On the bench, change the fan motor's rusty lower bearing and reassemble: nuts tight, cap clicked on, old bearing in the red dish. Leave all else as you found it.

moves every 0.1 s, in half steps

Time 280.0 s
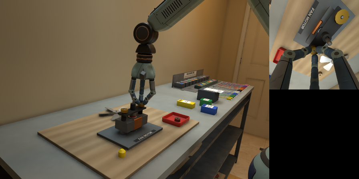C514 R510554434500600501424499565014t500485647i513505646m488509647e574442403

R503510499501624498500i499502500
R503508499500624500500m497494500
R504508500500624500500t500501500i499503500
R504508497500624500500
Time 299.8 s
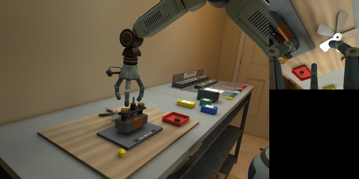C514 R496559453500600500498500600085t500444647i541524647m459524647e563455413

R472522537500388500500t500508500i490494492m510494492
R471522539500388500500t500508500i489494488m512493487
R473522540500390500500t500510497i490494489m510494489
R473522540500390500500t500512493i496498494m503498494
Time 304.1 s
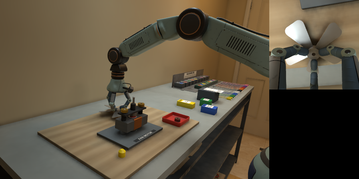C514 R483578470500600500403500476027t500477633i518510633m482510632e550482426

R501456498t500508496i490494494m509493494
R502430492t500508495i490494493m510493493
R505418485
R510418476
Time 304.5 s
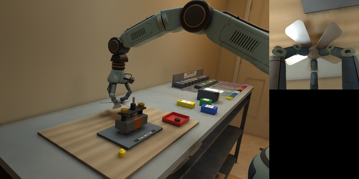C514 R484565469500600500403500476027t500477633i518510633m482510632e553475423

R513418466
R518426455
R521430446
R524444436
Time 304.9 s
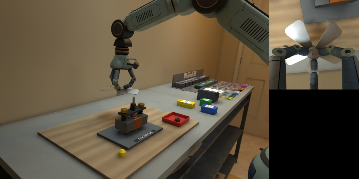C514 R488548460499600500403499476027t500477633i518510633m482510632e559461416

R527456429
R531466421499500497500
R532476420
R530488419m509492493
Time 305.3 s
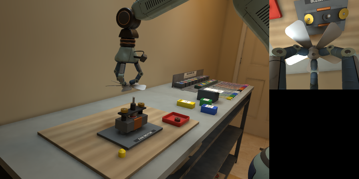C514 R494541443500600500403500476027t500477633i518510633m482510632e567448406

R531496417
R530504423
R526510435
R517510457
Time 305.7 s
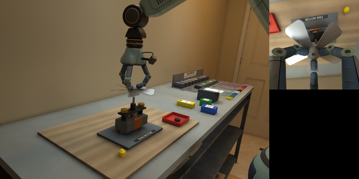C514 R501541427500600500403500476027t500477633i518510633m482510632e574441399

R507504481
hold
R500500500
hold
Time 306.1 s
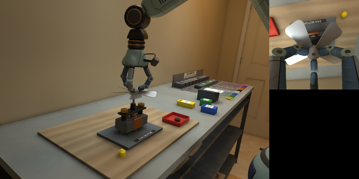C514 R502542424501600500403501476027t500477633i518510633m482510632e575440398

R500502500
R499508502
R499514502
R500520500t500509495i490493494m509491493
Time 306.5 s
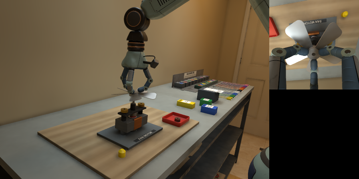C514 R502544425501600500403501476027t500477633i518510633m482510632e574441398

R500516500
hold
R500500500
hold
hold
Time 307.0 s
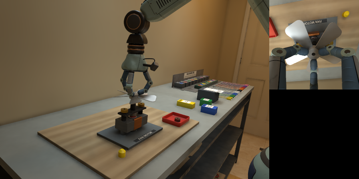C514 R502546424501600500403501476027t500477633i518510633m482509632e573441398

R498514499
R500526500
R500526500
R500520500t500507496i493495495m506493495
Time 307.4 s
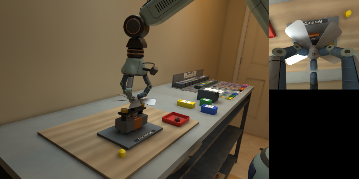C514 R502550424501600500403501476027t500477633i518510633m482509632e571442399

Rt500502499i498498499m502498499
Rt500499500i501501500m499501500
Rt500497500i503502500m497502500
Rt500494500i505503500m495503500
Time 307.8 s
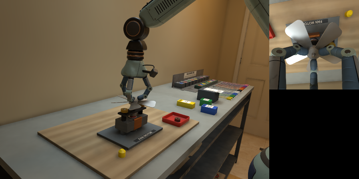C514 R502551424501600500403501476028t500476633i519510633m481510632e571443399

Rt500496500i506504500m495504500
Ri504503500
hold
hold
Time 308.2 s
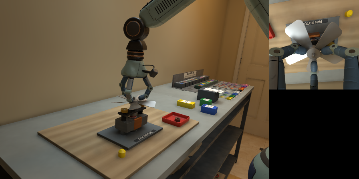C514 R502551424501600500403501476040t500472633i524514633m476513632e571443399

hold
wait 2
R500482500
R500462500
R500454500
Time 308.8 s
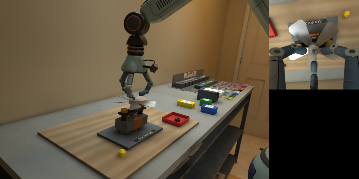C514 R502546424500600500403500476040t500472633i524514633m476513632e573442399

R500460500
R500476500
R500494500
hold
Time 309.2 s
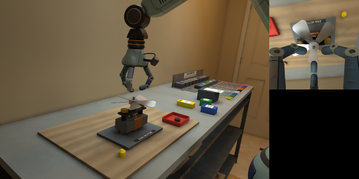C514 R502542424501600500403500476040t500472633i524514633m476513632e574440398

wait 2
Rt500494505i505503505m494504505
Rt500478514i520511514m480512514
Rt500463515i532518515m468519515
Rt500455508i537521509m463521509
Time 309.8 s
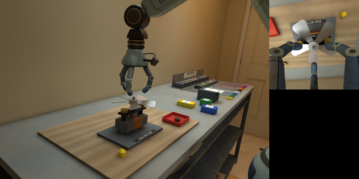C514 R502542424501600500403501476079t500452646i541523646m459524645e574440398

Rt500467501i530517501m470517502
Rt500481498m482510498
Ri508505498
hold
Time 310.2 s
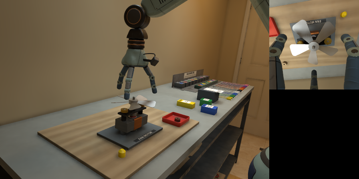C514 R502542424501600500403501476142t500418647i571540647m429541647e574440398

R499498497t500505500i495498500m505498500
R497490483500498500500t500513500i490494500m510494500
R494482463i490494500m510494500
R490486439499496502500t500510499i491495499m509495499
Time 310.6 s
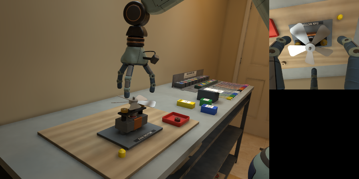C514 R501539419500600500403500475124t500430647i561535647m439535647e575439396

R488494422499494502500t500506499i491495499m509495499
R485506414500494500500t500505500i491495500m510494500
R485518414500494500500t500505500i490494500m511494500
R487532419498494499500t500506500i489494500m511494500
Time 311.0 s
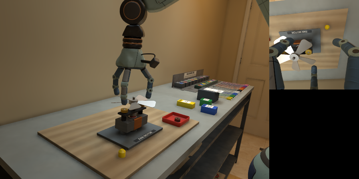C514 R498541403500600500404500471105t500436647i551530647m449529647e575438390

R487542424498494499500t500508500i490494500m511494500
R489554434499494502500t500508500i490494500m511494500
R490566444499494502500t500509500i490494500m510494500
R493576456499494502500t500509500i490494500m510494500
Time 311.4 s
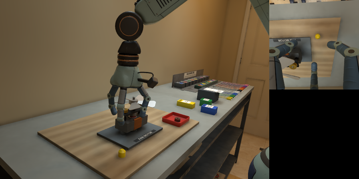C514 R496554387500600500406500466077t500447647i538522647m463521647e569441386

R495580470500494500500t500509500i490494500m510494500
R496570485500496500500t500511500i489494500m510494500
R499556493t500512500i489494500m510494500
R502532496499498502500t500512500i494497500m504497500
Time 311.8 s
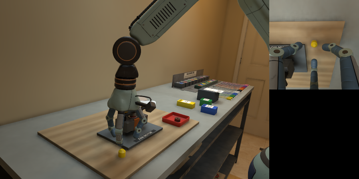C514 R496568384500600500407500464050t500460647i526515647m475515647e561447385

Rt500512500i495497500m504497500
Rt500512500i497498500m503498500
Rt500502499i496497499m504498499
Rt500504498i491495497m509495497
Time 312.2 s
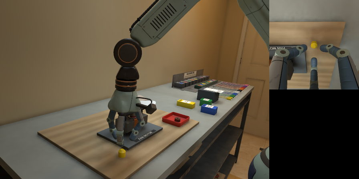C514 R496569384500600500407500464037t500471646i522512646m478512646e561447385

R497504501t500502499i498499499m502499499
R497520501t500507499i496498498m504498498
R500536500t500508499i494497498m506497498
R500542500t500498501i502501501m498501501
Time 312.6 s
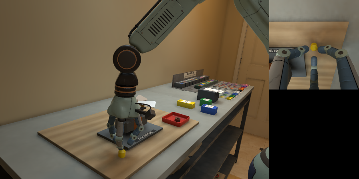C514 R496574384500600500407500464023t500478645i515509644m484509644e558449385

R500538500t500499500i499500500m501500500
R500530500t500497502i506504503m494504503
R500522500t500500501
R500512500
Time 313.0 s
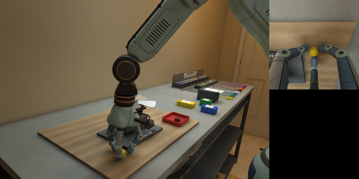C514 R496580384500600500407500464033t500475647i520512647m480512646e555453385

Ri502501500
R500500500m499500500
Rt500505500i495497500m504497500
Ri496497500
Rt500505500i496497500m505497500
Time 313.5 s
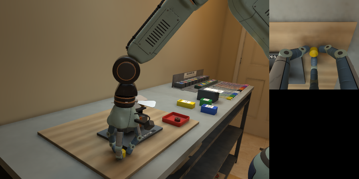C514 R495580384500600500407500464026t500479647i518511647m482510647e555453385

Rt500505500i495497500m505497500
Rt500505500m505497500
Rt500505500i495497500m505497500
Rt500501500i498498499m503499499
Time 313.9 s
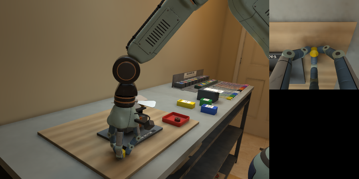C514 R495580384499600500407499464019t500482647i515509647m485509648e555453385

Rt500504497i494496496m507496496
Rt500507496i490494494m511494494
Rt500509495i488494493m511494493
R500498500i489494494m510494494
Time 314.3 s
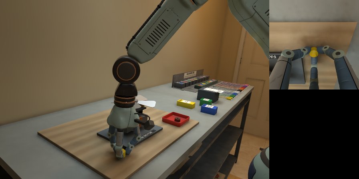C514 R496580384500600500407500464017t500483646i514508646m486508646e555453385

R500492500
R500486500t500508497
R500480500
R500482500
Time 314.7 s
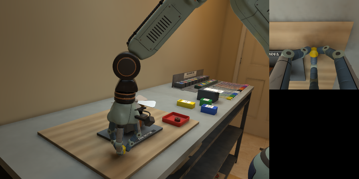C514 R495577384499600500407499464017t500483646i514508646m486507646e556452385

R500490500499500497500
hold
R499500502500500500500
hold
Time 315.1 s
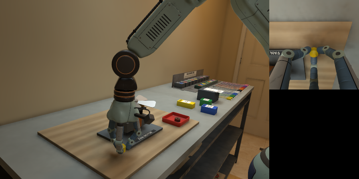C514 R495576384500600500407500464017t500483646i514508646m486507646e556451385

R500500500i491493495m511495495
R500486500
R500464500
R502438505
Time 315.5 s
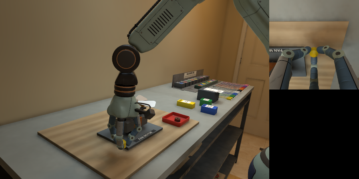C514 R496571384500600500407500464017t500483646i514508646m486508646e558450385

R503416513
R504410522
R507410535
R509416549
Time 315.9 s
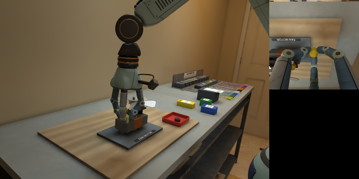C514 R497551390500600500407500463017t500483646i514508646m486508646e568442387

R511428562
R514444574
R517460587
R517478594
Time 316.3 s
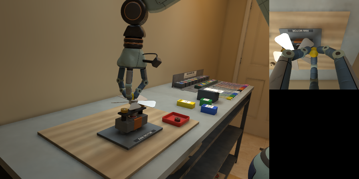C514 R499540407500600499407500463017t500483646i514508646m486508646e575438391

R516494593
R514506583
R511512562
R507512539
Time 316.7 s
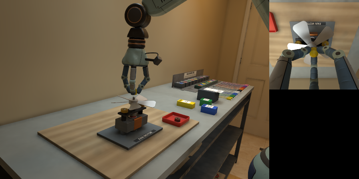C514 R502541422500600499407500463017t500483646i514508646m486508646e575439397

hold
hold
hold
hold
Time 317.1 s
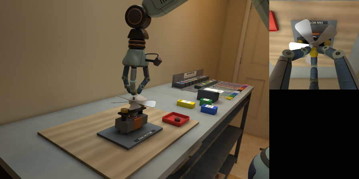C514 R502542424500600500407500463017t500483646i514508646m486508646e575440398

R499504502503500499500
R499510502505500498500
R500516500
R500520500
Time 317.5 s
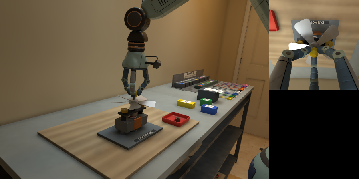C514 R502544424501600502407501463017t500483646i514508646m486508646e574440398

R500514500
hold
hold
R500504500t500512494i487492493m513492492
R500508500i486491492m514492492
